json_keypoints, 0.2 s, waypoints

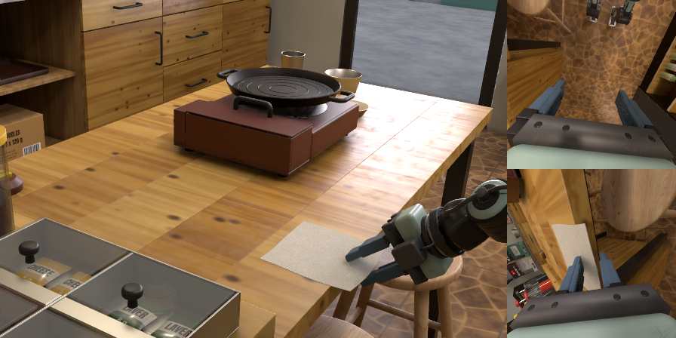R 164 -384 747, 0 -77 -64, 0 64 -77, 32. L 358 -61 961, 0 0 -100, 0 100 0, 94. Camera 979 -118 1250, -80 -46 -39, -51 86 5
{"right": {"points": [164.6, -292.2, 824.1, 164.1, -401.0, 767.1, 164.3, -367.7, 727.2]}, "left": {"points": [358.1, -61.3, 1081.4, 358.2, -4.4, 961.4, 358.2, -118.4, 961.4]}}

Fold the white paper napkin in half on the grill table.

{"right": {"points": [165.3, -300.1, 841.0, 164.6, -408.5, 783.4, 164.8, -375.0, 743.7]}, "left": {"points": [358.3, -61.4, 1081.4, 358.4, -4.5, 961.3, 358.4, -118.5, 961.4]}}
